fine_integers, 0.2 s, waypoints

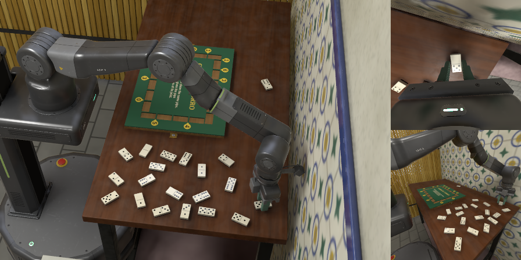R 754 -243 20, 0 0 -100, 34 -94 0, 28. Base. Camera 659 -1175 1373, -8 66 -75, 99 13 1
75402,-24331,1966,-30950,-5365,47,2775,0,0,0

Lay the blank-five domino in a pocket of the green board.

75393,-24366,1963,-30957,-5368,38,1209,-2,3,3
